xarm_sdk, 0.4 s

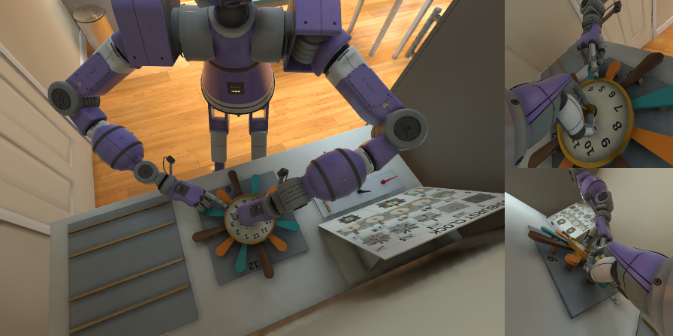R 355 -86 17, 22 48 -85, 35 78 52, 0, tips 33 78 95, 29 111 121, 5 40 64, -10 37 58. L 403 48 38, 0 0 -100, -19 98 0, 11, tips 18 -28 106, 17 -65 108, 6 -44 63, -10 -42 56. Base. Camera 625 34 785, -48 3 -88, 0 100 3
right.set_servo_cartesian([355.3, -85.7, 17.4, 148.5, -0.1, 155.5])
right.set_gripper_position(0)
right.move_thumb(32.9, 78.0, 94.8)
right.move_index(28.9, 110.6, 121.3)
right.move_middle(5.5, 40.0, 64.3)
right.move_ring(-9.7, 37.2, 58.2)
left.set_servo_cartesian([402.8, 47.7, 38.3, -179.9, 0.0, -169.2])
left.set_gripper_position(100)
left.move_thumb(17.6, -28.3, 106.4)
left.move_index(17.4, -64.7, 108.3)
left.move_middle(6.2, -44.4, 63.1)
left.move_ring(-9.9, -42.2, 55.8)
base.move(0.0, 0.0, 0.0)

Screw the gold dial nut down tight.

right.set_servo_cartesian([357.0, -82.4, 12.1, 150.1, 0.0, 155.2])
right.move_thumb(32.5, 77.8, 94.6)
right.move_index(28.8, 114.6, 119.9)
right.move_middle(5.5, 40.0, 64.2)
right.move_ring(-9.8, 37.2, 58.2)
left.set_servo_cartesian([403.8, 49.4, 36.3, -180.1, 0.1, -194.0])
left.set_gripper_position(0)
left.move_thumb(18.0, -38.4, 101.8)
left.move_index(19.9, -52.3, 101.5)
left.move_middle(6.2, -44.5, 63.0)
left.move_ring(-9.9, -42.2, 55.7)
base.move(0.1, 0.0, 0.0)
